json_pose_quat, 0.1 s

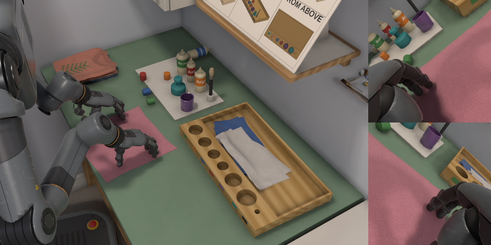R 341 -48 22, 1 1 -100, 95 32 2, 86, tips 17 -4 124, 28 98 125, 6 98 124, -17 98 121. L 283 126 25, 2 2 -100, -95 -31 -2, 86, tips 17 4 123, 28 -98 125, 6 -98 125, -17 -98 121. Camera 261 -930 991, 19 70 -69, 96 -27 -1
{"right": {"position": [0.341, -0.048, 0.022], "rotation": [0.002, 0.585, 0.811, 0.009], "gripper": 0.086, "thumb": [0.017, -0.004, 0.124], "index": [0.028, 0.098, 0.125], "middle": [0.006, 0.098, 0.124], "ring": [-0.017, 0.098, 0.121]}, "left": {"position": [0.283, 0.126, 0.025], "rotation": [0.012, -0.808, 0.589, -0.003], "gripper": 0.086, "thumb": [0.017, 0.004, 0.123], "index": [0.028, -0.098, 0.125], "middle": [0.006, -0.098, 0.125], "ring": [-0.017, -0.098, 0.121]}}

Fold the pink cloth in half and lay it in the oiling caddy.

{"right": {"position": [0.341, -0.047, 0.019], "rotation": [0.002, 0.584, 0.812, 0.009], "thumb": [0.017, -0.005, 0.124], "index": [0.028, 0.097, 0.125], "middle": [0.006, 0.099, 0.124]}, "left": {"position": [0.282, 0.126, 0.020], "rotation": [0.012, -0.811, 0.585, -0.003], "index": [0.028, -0.097, 0.125]}}
